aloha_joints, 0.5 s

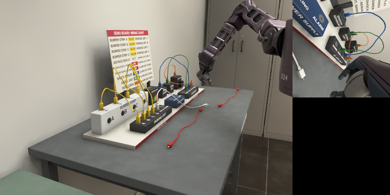R joints 9 117 -55 121 49 -75 89, 188 -569 131, -58 -27 -77, 45 -89 -3, 15, tips 12 20 105, 13 60 106, 5 36 63, -8 34 55, -18 33 50. Torso joints 671. Base. Camera 595 680 396, -6 -96 -26, -100 7 -1
[0.153, 2.038, -0.960, 2.117, 0.857, -1.313, 1.555, 0.19, 0.012, 0.020, 0.105, 0.013, 0.060, 0.106, 0.005, 0.036, 0.063, -0.008, 0.034, 0.055, -0.018, 0.033, 0.050, 0.671, 0.000, 0.000, 0.000]

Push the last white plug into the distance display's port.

[-0.136, 1.879, -0.801, 1.975, 0.766, -1.289, 1.665, 0.19, 0.012, 0.020, 0.105, 0.013, 0.059, 0.106, 0.005, 0.036, 0.062, -0.008, 0.033, 0.055, -0.017, 0.033, 0.049, 0.670, 0.000, 0.000, -0.001]
